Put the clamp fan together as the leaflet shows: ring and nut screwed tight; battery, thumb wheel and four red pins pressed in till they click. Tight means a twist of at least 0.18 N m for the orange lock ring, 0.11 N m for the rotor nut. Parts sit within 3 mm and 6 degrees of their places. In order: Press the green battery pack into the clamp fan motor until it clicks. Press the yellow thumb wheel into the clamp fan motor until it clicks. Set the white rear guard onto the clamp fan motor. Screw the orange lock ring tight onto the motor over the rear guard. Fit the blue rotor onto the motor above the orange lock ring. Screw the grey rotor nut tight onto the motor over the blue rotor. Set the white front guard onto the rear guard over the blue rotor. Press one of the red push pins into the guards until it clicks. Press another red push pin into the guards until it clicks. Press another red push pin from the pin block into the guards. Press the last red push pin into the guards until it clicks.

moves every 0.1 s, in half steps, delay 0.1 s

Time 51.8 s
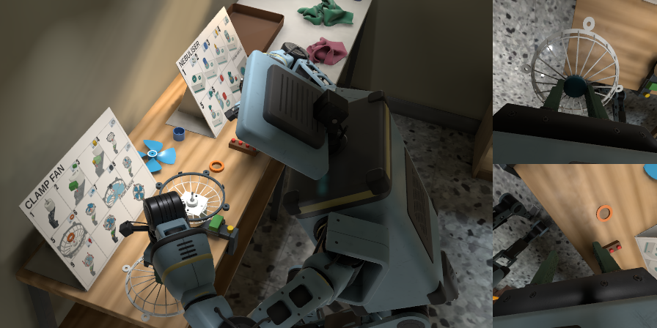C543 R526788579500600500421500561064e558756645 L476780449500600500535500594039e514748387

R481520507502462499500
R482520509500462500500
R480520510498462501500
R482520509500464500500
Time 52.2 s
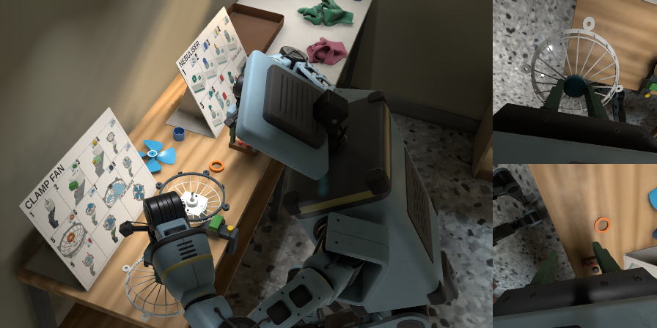C543 R522792581500600500407500536064e558759645 L476780449500600500535500594039e514748387

R481518507500464500500
R481518507501462502500e502504501
R481520507501462502500
R480520510500462500500
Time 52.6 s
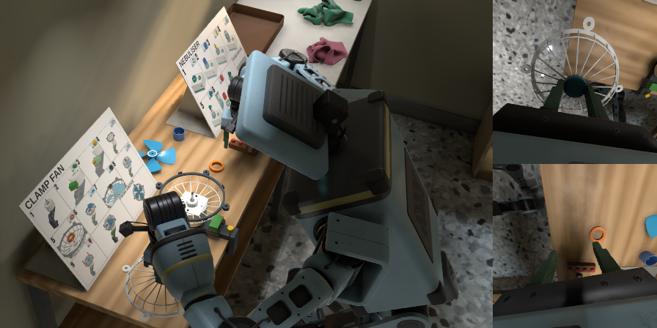C543 R518796583500600500400500508064e558761645 L476780449500600500535500594039e514749387

R481520507500462500500
R481520507500462500500
R481520507500462500500
R482520509500462500500
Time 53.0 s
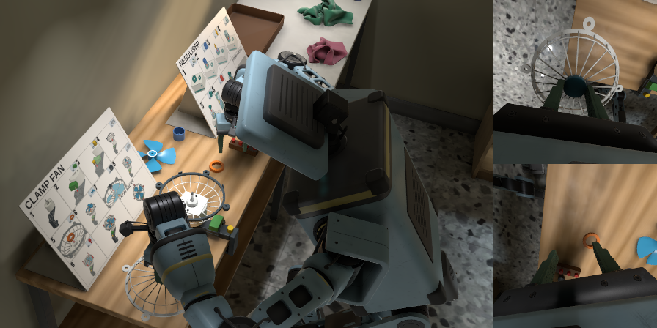C543 R513801585500600500402500480064e558764644 L476780449500600500535500594039e514749387

R482520509500462500500
R479520508501462502500
R481520507500462500500
R481520507500462500500
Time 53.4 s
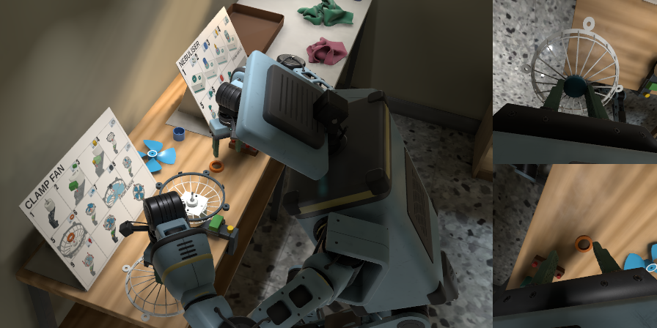C543 R509805587500600500412500452064e557766644 L476780449500600500535500594039e514749387

R481520507500464500500
R483520507500464500500
R484520509500462500500e498500499
R484520509500462500500
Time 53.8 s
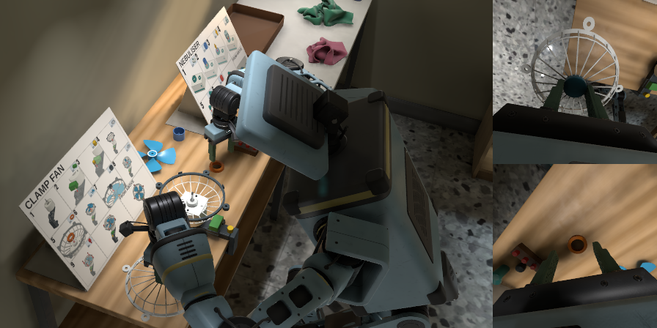C543 R505810588501600500429500430064e557767643 L476780449500600500535500594039e514749387

R487520506501466502500
R493520504501470502500
R497516503500476500500
R498510501500484500500
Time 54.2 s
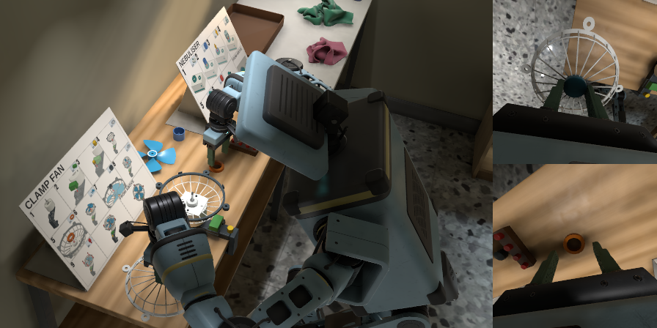C543 R503814589500600500447500415064e557768643 L476780449500600500535500594039e514749387

hold
R500502500500498500500
R500500500
hold
R500502500
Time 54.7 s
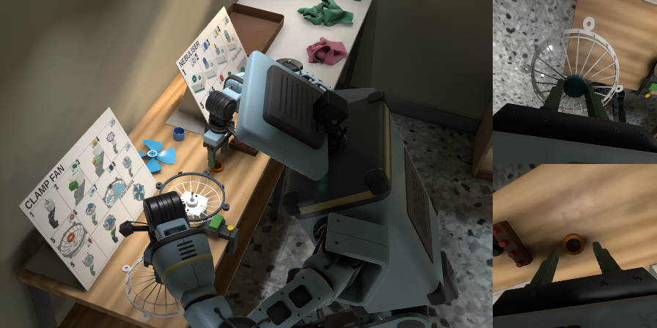C543 R503814589500600500450500414064e557769643 L476780449500600500535500594039e514749387

R499512504
R500524506
R500530506
R501532504
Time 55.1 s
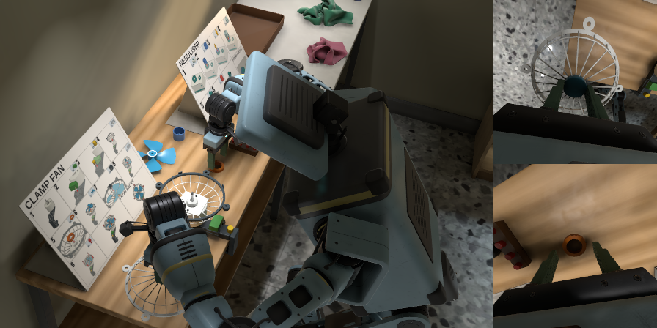C543 R503819590500600500450500414064e558770643 L476780449500600500535500594039e514749387

R501528502
R500522500
R499512498
hold
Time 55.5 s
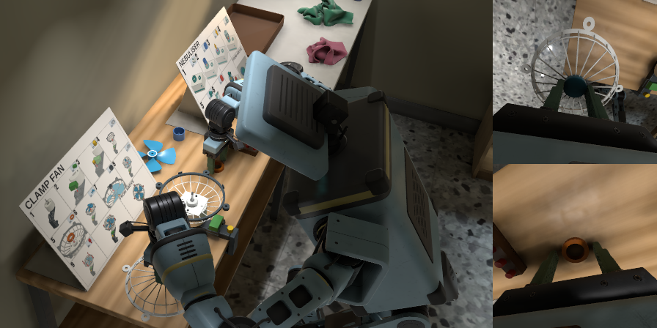C543 R503823590500600500449500414064e558772643 L476780449500600500535500594039e514749387

hold
R500500500500500500460
R500500500500500500460
R500500500500500500460
R500500500500500500460
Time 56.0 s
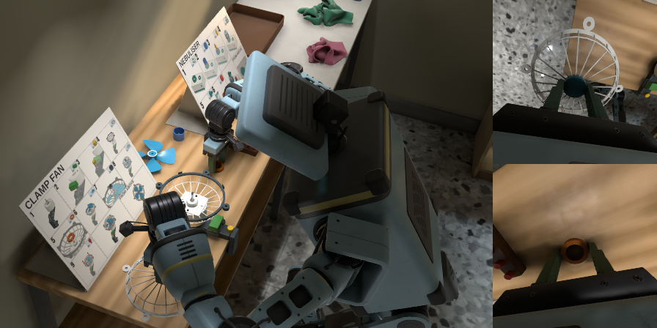C543 R503823590500600500449500414046e558772643 L476780449500600500535500594039e514749387

R500500500500500500490
R500500500500500500490
R500500500500500500490
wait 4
R500482500500496500500
R498462494500492500500
R493446475500482500500
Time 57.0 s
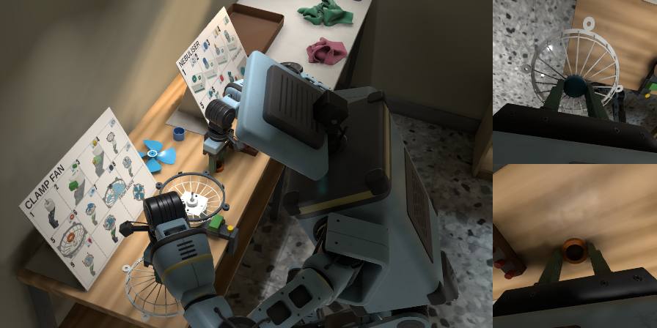C543 R503821590500600500451500413046e558771643 L476780449500600500535500594039e514749387

R489438453500472500500
R485432438500466500500e441474469
R482430430500464500500e435468462
R482430428500464500500e434466456
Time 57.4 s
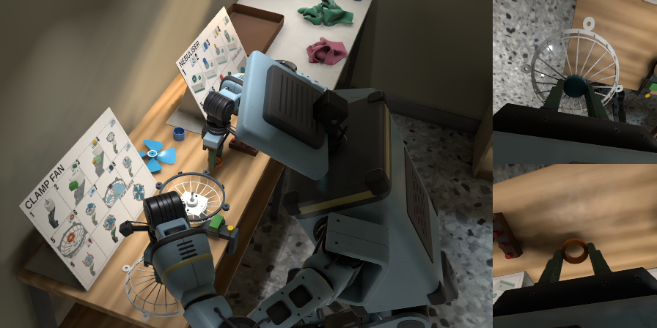C543 R501807580500600500471500404046e546766637 L476779449500600500535500594039e514748387

R481432426500464500500e437452455
R483436424500462500500e440434448
R482444420500462500500e442438442
R479458412500464500500e442458433
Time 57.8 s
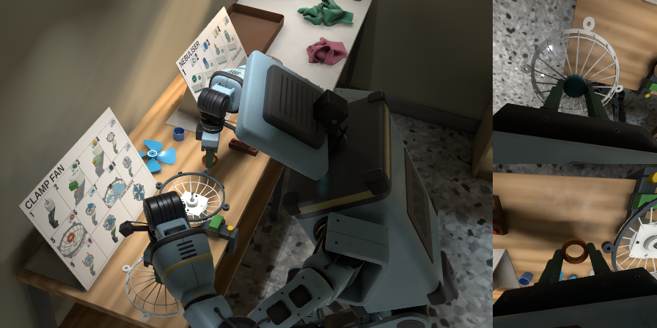C543 R497793563500600500499500400046e533754626 L476779449500600500535500594039e514748387

R478472407500464500500e441474423
R477482403500462500500e449462421
R477486403498464501500e454466417
R478486407498466501500e460478418
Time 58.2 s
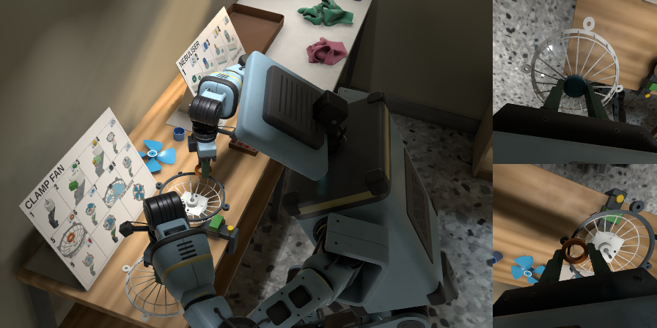C543 R492787543500600501526501404046e521746609 L476779449500600500535500594039e514749387

R481494418500468500500e466494424
R486504444498474501500e480500450
R494516473498482501500
R497508490
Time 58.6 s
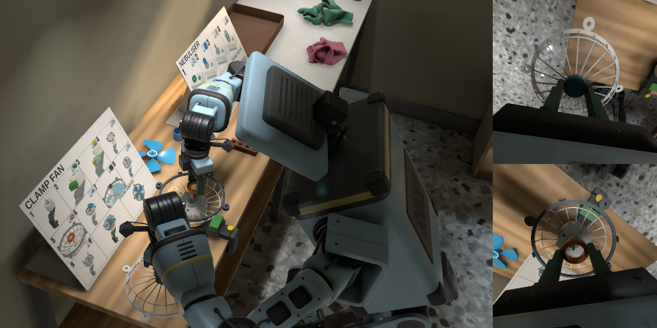C543 R488786528500600500546500411046e516746597 L476780449500600500535500594039e514749387

R501506498500498500500
hold
hold
R497512505
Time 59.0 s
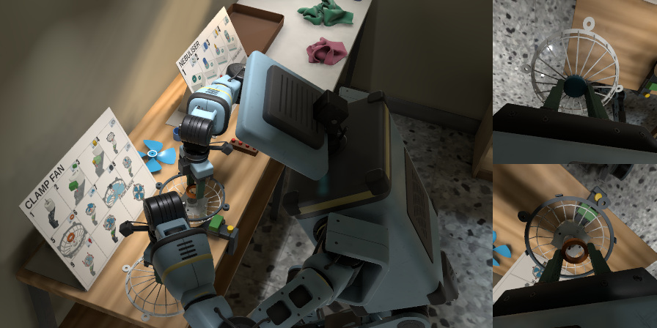C543 R488787527500600500548500412046e516746597 L476780449500600500535500594039e514749387

R496524507
R494528508
R494526508
R496528507
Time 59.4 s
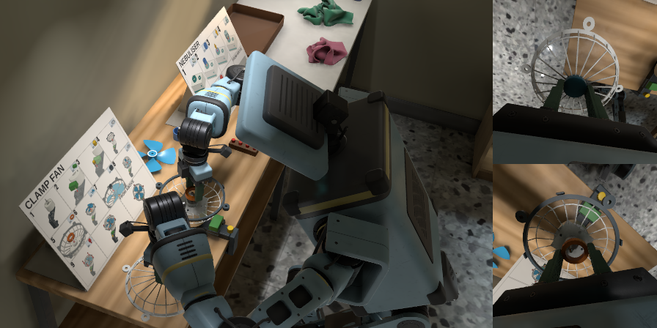C543 R487792529500600500548500412046e516750598 L476780449500600500535500594039e514749387

R495528505
R497524503
R499520502
R501518502
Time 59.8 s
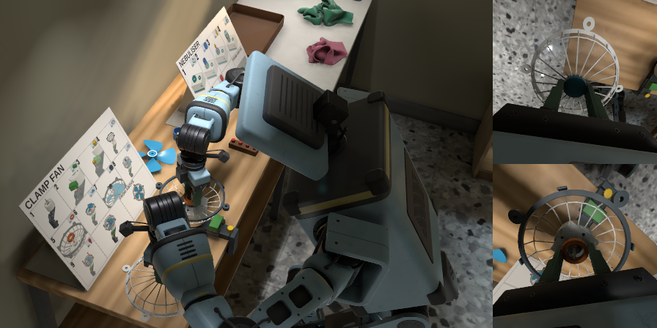C543 R486798530500600500548500412046e516753599 L476780449500600500535500594039e514749387

R500514500500506500500
R500508500500544500500e499500498
R499504498500584500500e499496498
R499504498500602500500
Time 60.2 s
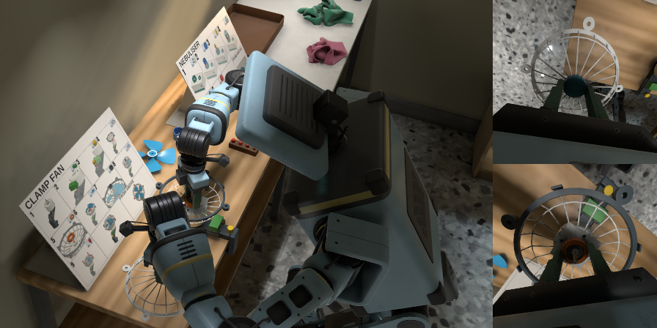C543 R486800530500600500528500404046e517753599 L476779449500600500535500594039e514749387

R499504498500606500500e499496498
R500504500500608500500
R500504500500608500500
R500504500500608500500e500498500
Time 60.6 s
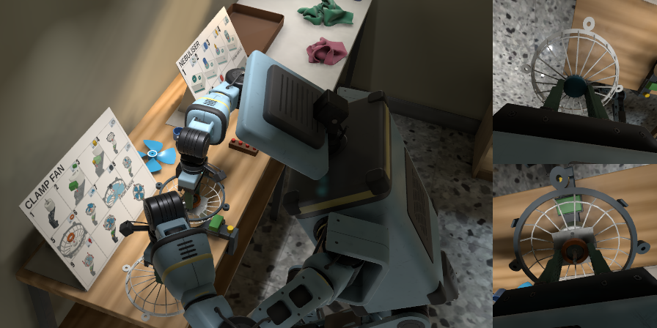C543 R486800530500600500452500412046e517753599 L476780449500600500535500594039e514749387

R500504500500608500500
R500504500500608500500e500496500
R500504500500608500500
R500504500501606502500e500496500
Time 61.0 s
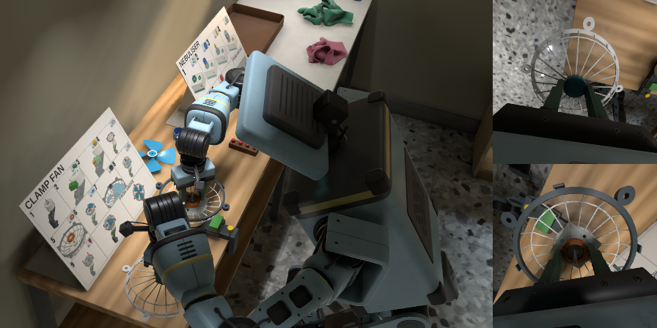C543 R486800530500600500404500473046e517752599 L476780449500600500535500594039e514749387

R500504500501606502500
R500504500500608500500e500494500
R500504500500608500500
R500504500501608502500
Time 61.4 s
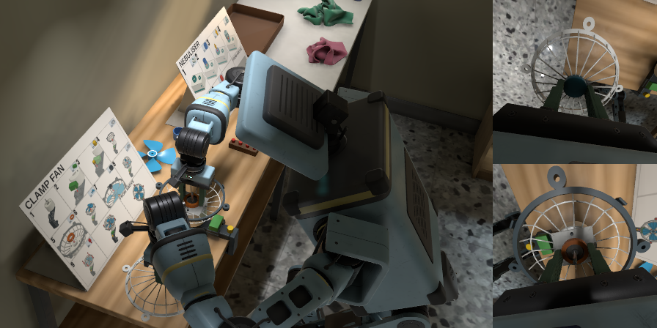C543 R486800530500600500413500550046e517751599 L476780449500600500535500594039e514749387

R502504501500608500500e503490503
R502504499500608500500
R502504499500608500500
R502504499500606500500
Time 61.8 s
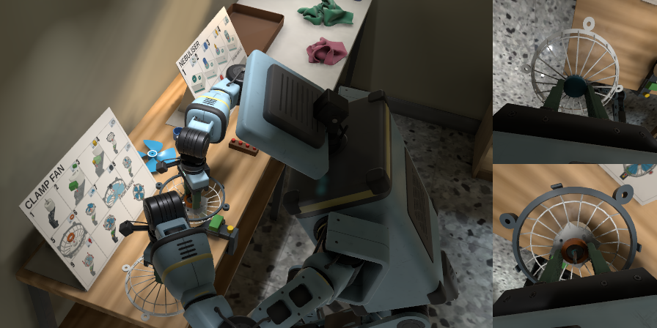C543 R486800530500600500475500597046e517749599 L476780450500600500535500594039e514748387

R502504499500606500500e500492500
R502504499500608500500
R502504499500608500500
R502504499500608500500e503492503
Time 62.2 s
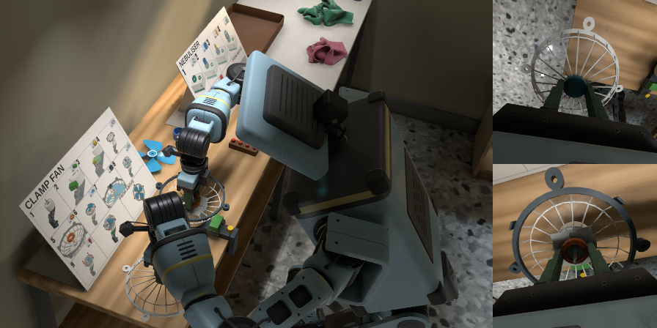C543 R486800530500600500552500586046e517748599 L476780449500600500535500594039e514749387

R502504499498600501500
R502504499500562500500
R502504499500522500500
hold
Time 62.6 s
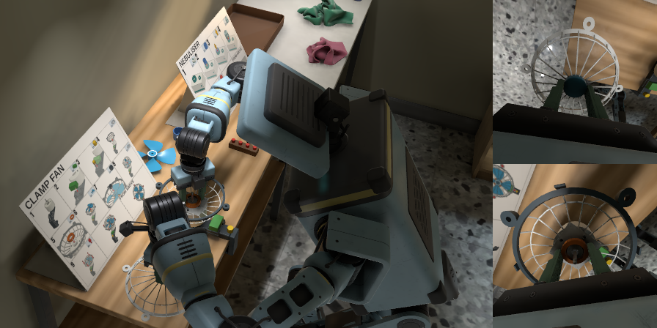C543 R486800530500600501590500544046e517747599 L476780449500600500535500594039e514748387

hold
R502504499500500500510
R502504499500500500509
hold
